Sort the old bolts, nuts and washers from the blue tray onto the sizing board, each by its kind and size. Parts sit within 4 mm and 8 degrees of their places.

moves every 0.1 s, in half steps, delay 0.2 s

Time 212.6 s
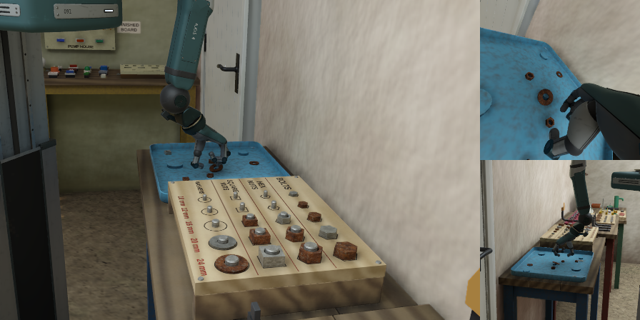C519 R486611563500600500587500550022t516519607i517569608m507544574e471471551

Rt500501500
Ri500501500
R500502500t500501500i500499500
R498514499t500503499i500496499m500500499
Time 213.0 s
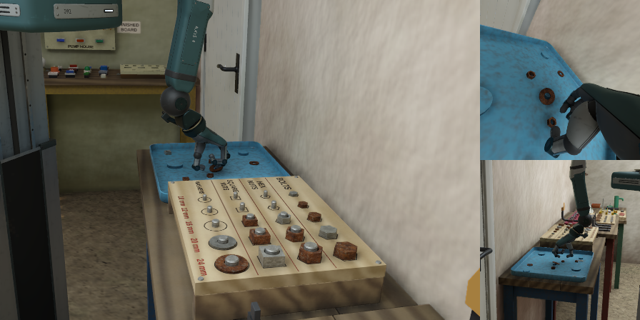C519 R486612563500600500587500550019t516522607i517567608m507544574e471471551

R498524499i500501500m500500501
R500518500t501502500
R500508500
R500510500
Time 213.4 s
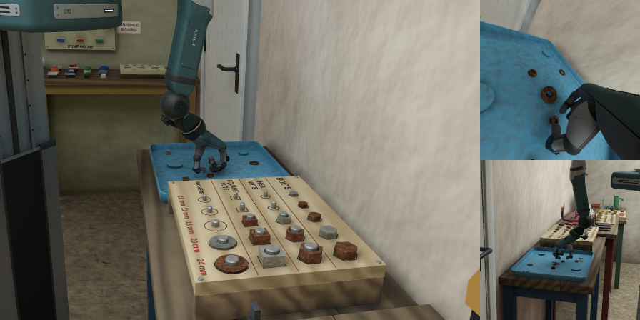C519 R486614563500600500587500550014t517525606i517565607m507544573e471474551

R500516500
R501512498
hold
R498500499
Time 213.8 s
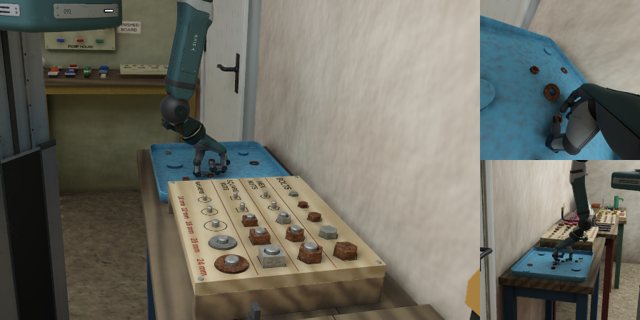C519 R486617563500600500587500550015t518526606i517568608m507544575e471477551

hold
hold
hold
Rt500505500i500495501
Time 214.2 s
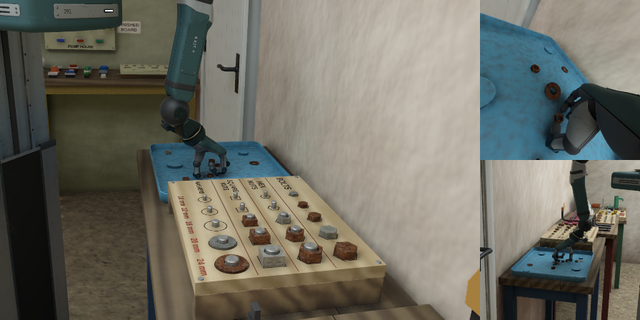C519 R485618563500600500587500550015t518526606i517568607m507544575e471477551

hold
hold
R500502500i501495500
Rt500501500i501495500
Rt500502500i501495500
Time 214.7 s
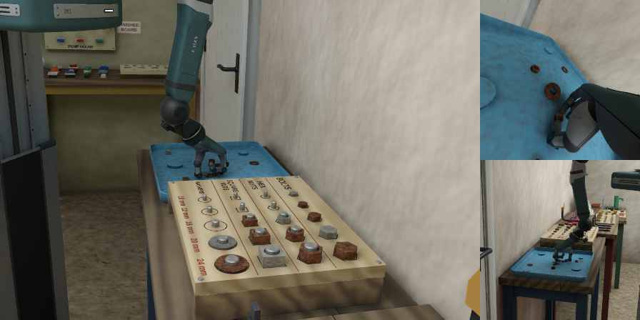C519 R485618563500600500587500550008t518530607i518564608m507544575e471477551

Rt500499500i500499500
Rt500501499i500499499m500500498
Rt500502498i500498498m500500497
Rt500504498i500496499m500500497
R501498498m500500497
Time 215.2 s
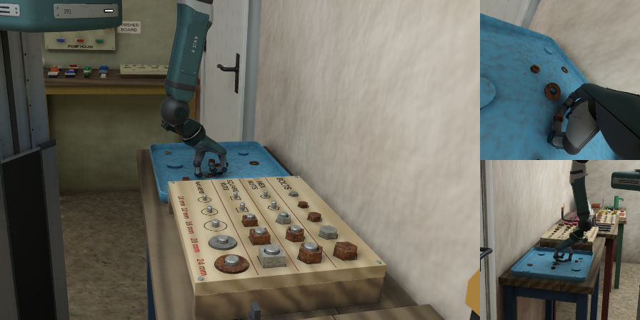C519 R485618563500600500587500550006t517530607i518560608m507544574e471477551

R501490498m500500497
R500482500i501496498m500500497
R500474500m500500497
R500470500
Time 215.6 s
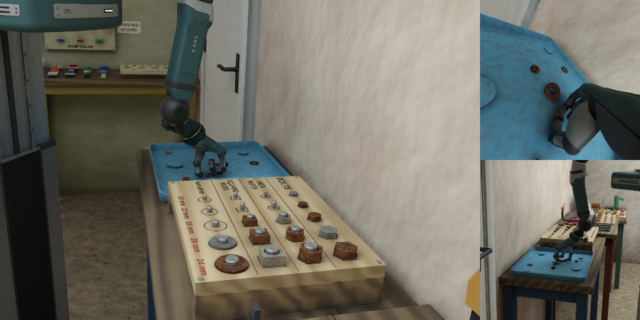C519 R486617563500600500587500550005t518532606i518560608m507544570e471477551

R500464500m500500497
R500472500
R500486500
hold
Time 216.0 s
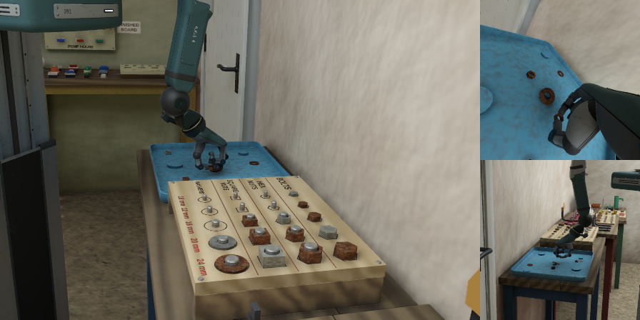C519 R486611563500600500587500550004t518532606i518560608m507544567e471470551

hold
hold
R507494483500506500500
R515488464500512500500
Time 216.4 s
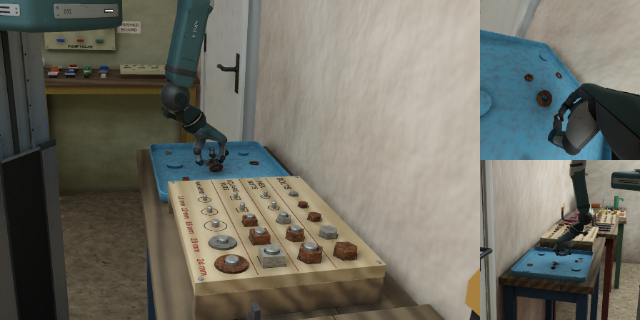C519 R486609563500600500587500550004t518532606i518560608m507544565e471469551

R525480442500518500500t500501499m500501499
R534476424501524498500
R538472412503530499500
R541470404502532501500
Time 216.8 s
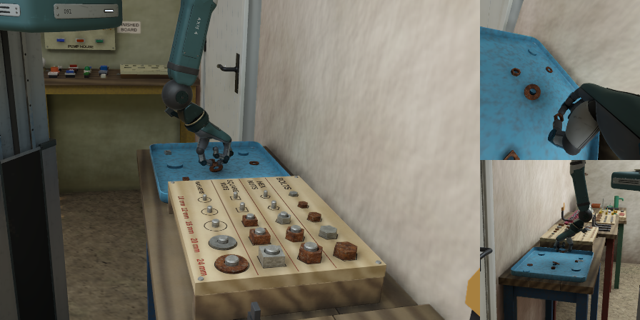C519 R490606555500600500591500541005t518532606i518560608m507544565e474466545

R542468403500530500500
R543468401501530498500
R543470401501530498500
R544472399500530500500
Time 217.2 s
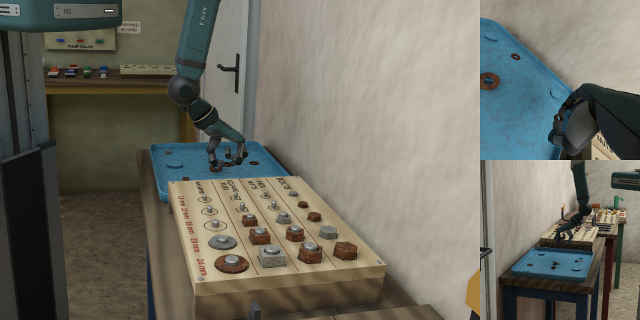C519 R498599535500600502598499519005t518532606i518560608m507545565e479460529

R542474398500528500500
R542478398501528498500
R542484398501528498500
R543490401501526498500
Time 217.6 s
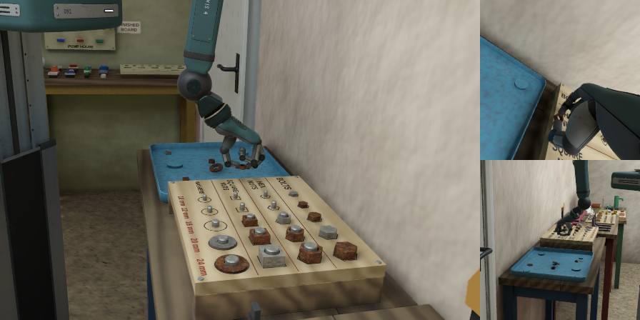C519 R508593515501600503600499498005t518532606i518560608m507545565e481454512

R537496409500522500500
R531502422500518500500
R521512447500512500500
R511520469500508500500
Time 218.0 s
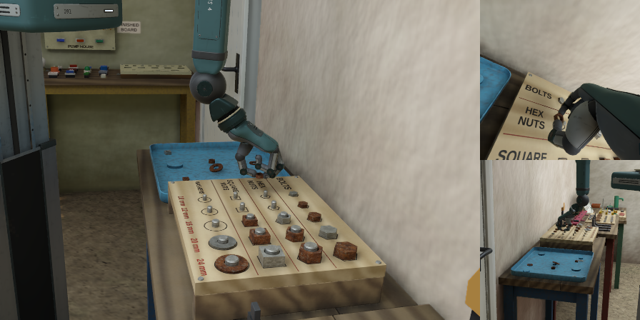C519 R517592496502600504598499480005t518532606i518560608m507545565e480452498

R504514483
hold
R498500499
hold
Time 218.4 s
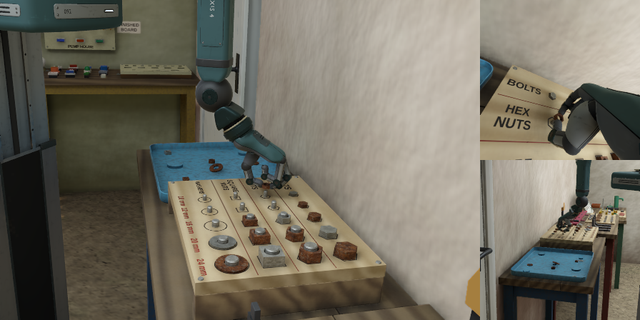C519 R519595490502600505597499475005t518532606i518560608m507545565e480455493

R500502500
R500508500
R500514500
R500518500
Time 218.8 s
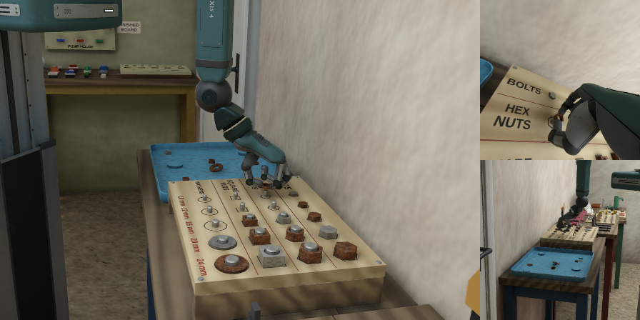C519 R519595490503600504597499475005t518532606i518560608m507545565e480455493

R500518500
R500516500504506498500
R500510500507510497500
R498506499507510497500
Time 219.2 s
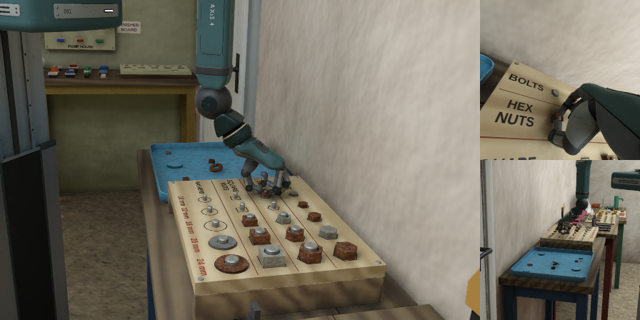C519 R519599490503600505597499475005t518532606i518560608m507545565e480459493

R498502499507508497500
R500502500
hold
R500500500500500500500
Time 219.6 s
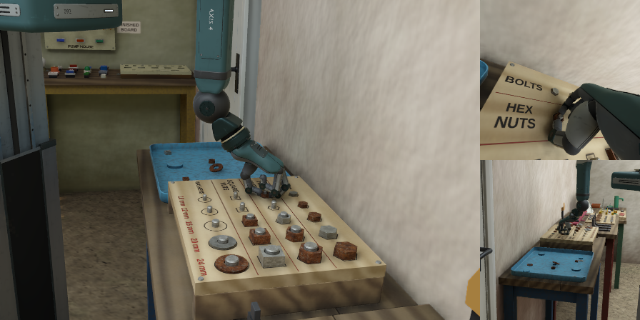C519 R519600490505599509595498468005t518532606i518560608m507545565e481461492

hold
Rt500501500
Rt500501500i500499499
Rt500499500i500501500
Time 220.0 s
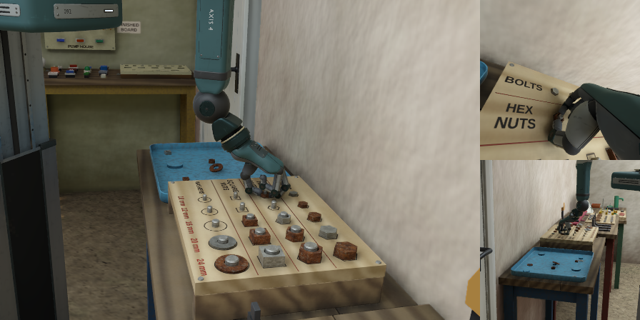C519 R519600490505599509595498468005t518532606i518560608m507545565e481461492

Rt500496501i500503500
Rt500494501i500505500
Rt499493500i499507500m500499504
Rt499493500i499505500m500500506
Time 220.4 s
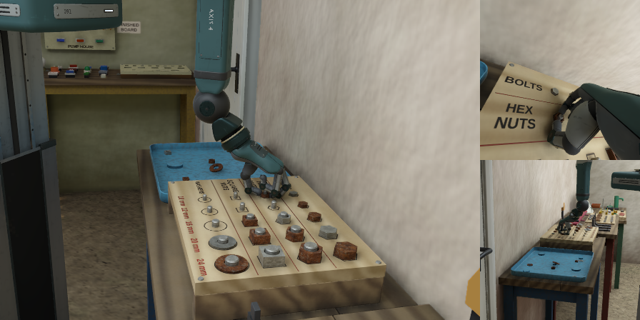C519 R519600490505599509595498468008t518530606i518562608m507545565e481461492

Rt499495500m499500506
Rm499500505
Rm500499504
hold
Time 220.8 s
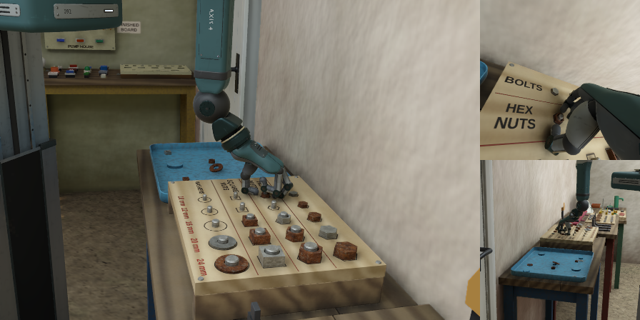C519 R519600490505599509595498468018t517523606i517568608m506544571e481461492

Rt499500500
hold
R500498500t499494500i499507499
R499486502t498490501i499510500
R497472508t499492501i499508500
R490474525500494500500t500497500
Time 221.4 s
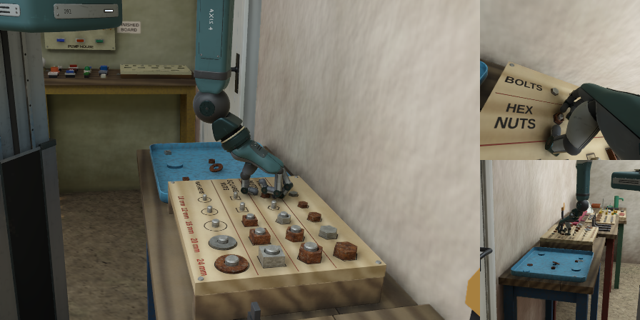C519 R519600490505599509595498468019t516522606i517570608m507543574e481460492

R487484544498488499500
R479496568498482496500
R473500586498478496500
R468502597498476496500
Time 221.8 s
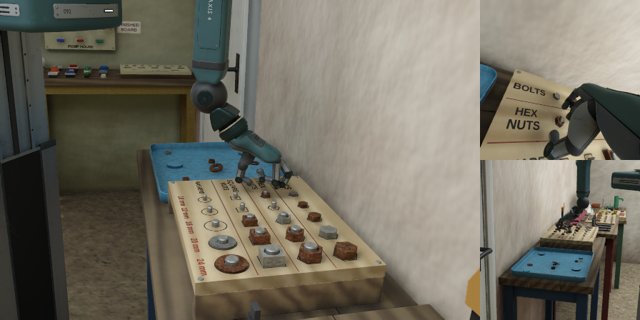C519 R517595495505599509596498472030t516515607i516578608m507543574e480456496

R468504601498474496500
R466508605498472496500
R466510605498472496500
R466512605499470497500
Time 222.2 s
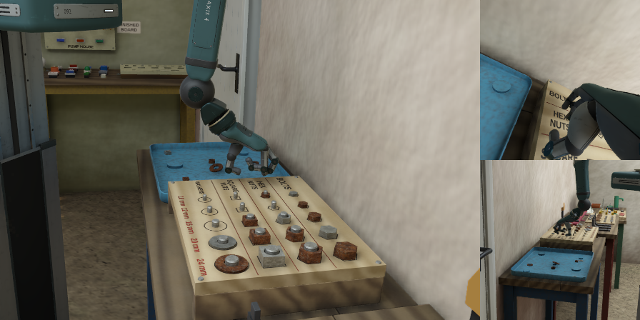C519 R511595514507599508599494489029t516516607i516578608m507543574e482457509

R468514604501470496500
R466516605501470496500
R466514605501470496500
R466514605501470496500
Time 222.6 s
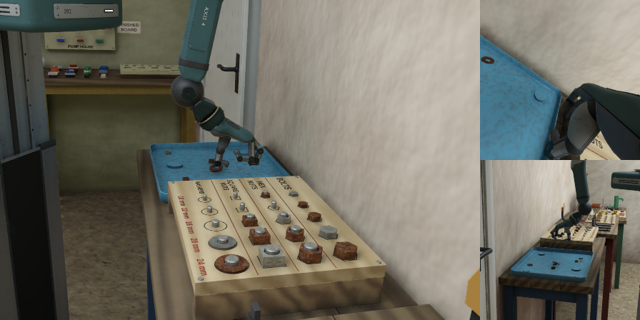C519 R504598535508599509599491511029t516516607i516578608m507543574e480461526

R466516605501470496500
R467514603501470496500
R466516600501470496500
R468520587501474496500
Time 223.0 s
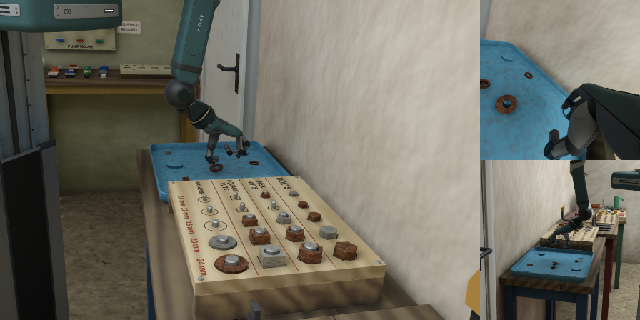C519 R496601557509599510594488533029t516516607i516578608m507543574e475465542

R475524570502480497500
R484532545501488498500
R493536522
R496524507
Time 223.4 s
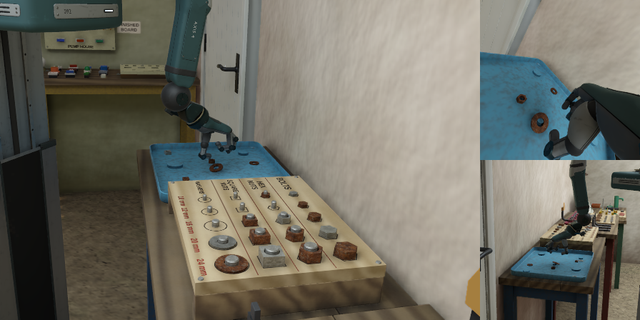C519 R490606575510599512586485550029t516516607i516578608m507543574e469470555

hold
hold
R500500500500500500500
R500502500
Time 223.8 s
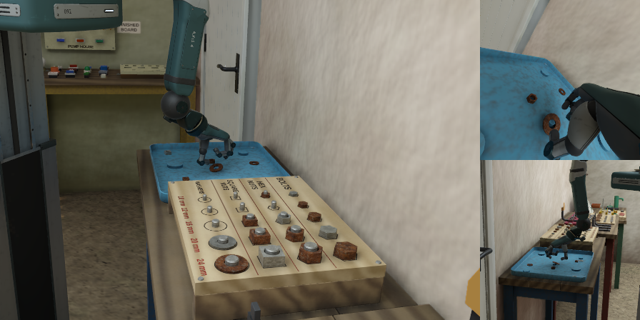C519 R489611577510599512584485551029t516516607i516578608m507543574e467475557

R502514501
R502524501
R500528500
R501524498
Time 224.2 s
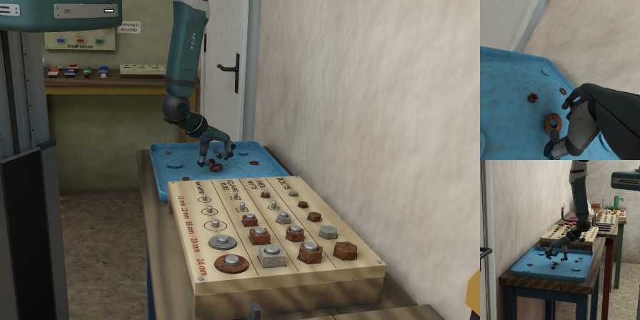C519 R489613578510599512584485552029t516516607i516578608m507543574e467476557

R499514497
hold
hold
hold
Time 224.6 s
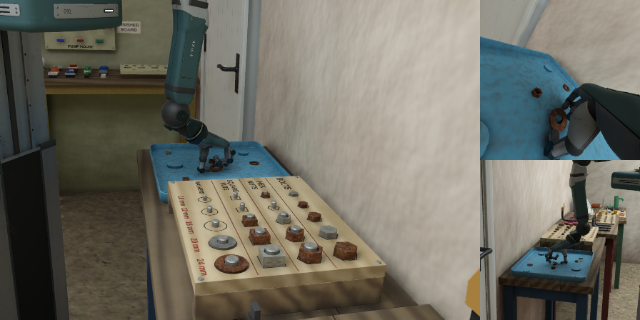C519 R489616577510599512585485551029t516516607i516578608m507543574e467481557

Rt501505500i501495500
R500502500
Ri501495500
Rt500504500i500495500
Ri500495500
Rt500501500i500495500
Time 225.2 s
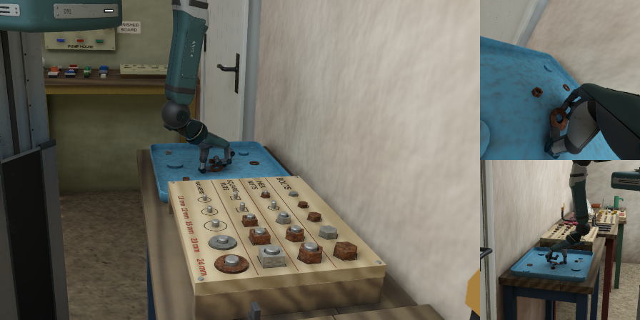C519 R489617577510599512584485551022t517520607i517572608m507543574e467481557

Rt500499499i500499499
Rt500502499i501497498m500500497
hold
Rt500505499i500495499m500500497
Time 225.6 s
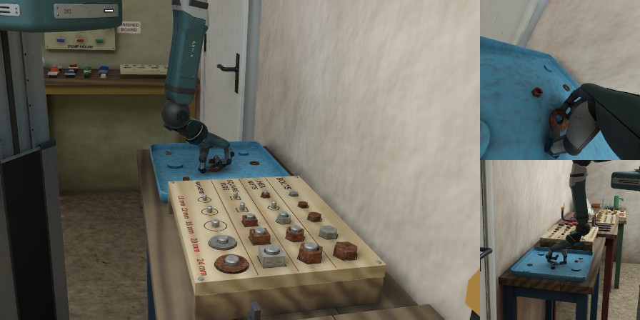C519 R489617577510599512584485551021t516520607i517570608m507543574e467481557

Ri500496499m500500497
Rt500503499i500496499m500500497
Rt500502500i500496500m500500497
Rt501502500m500500497
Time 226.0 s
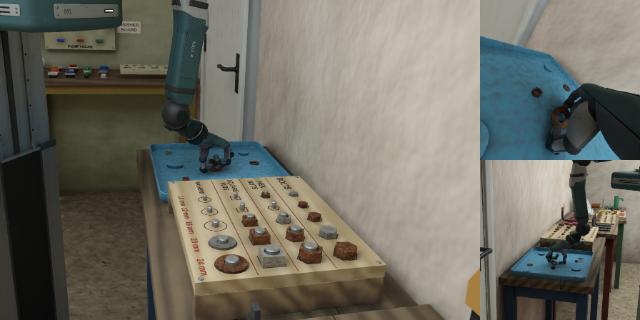C519 R490617577510599512584485551015t517525606i517566607m507543569e467481557

Rm500500497
Ri500498500
R500498500i500498500m500501500
R500492500
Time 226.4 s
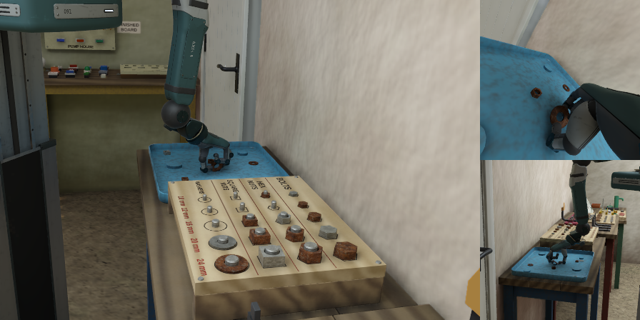C519 R489617577510599512584485551012t517527605i518564607m507544566e467481557

R500484500t500501500i500498499m500500502
R500474500i500498499
R500468500t500502500i500498499
R498464499t500504501i500496501m500500507
